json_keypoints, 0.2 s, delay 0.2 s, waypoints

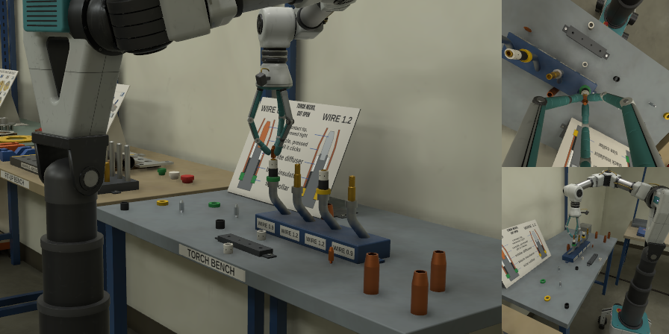R 519 -62 198, 0 0 -100, 14 99 0, 10, tips 0 -12 199, 10 5 199, -10 6 199. Base. Camera -884 -1366 482, 70 69 -17, 70 -71 1
{"arm": {"points": [519.3, -61.9, 317.7, 517.0, -76.7, 197.7, 521.4, -46.6, 197.7], "thumb": [0.0, -12.2, 198.7], "index": [9.6, 5.3, 199.0], "middle": [-10.0, 5.9, 198.6]}, "base": [0.0, 0.0, 0.000]}

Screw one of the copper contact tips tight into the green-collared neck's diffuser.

{"arm": {"points": [518.6, -61.5, 317.7, 530.7, -73.0, 197.8, 507.3, -50.3, 197.7], "thumb": [0.0, -13.1, 198.7], "index": [10.0, 5.8, 198.8], "middle": [-10.8, 6.5, 198.3]}}
